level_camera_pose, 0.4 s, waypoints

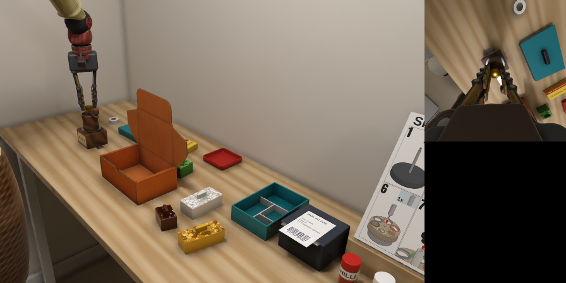R -428 468 1294, 0 100 1, 96 0 29, 25. Base. Camera 625, 1 43 90, 100 -2 0
R393617573500600501596500529025 B500500500

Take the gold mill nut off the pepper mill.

R393617573500600500536500593000 B501500500
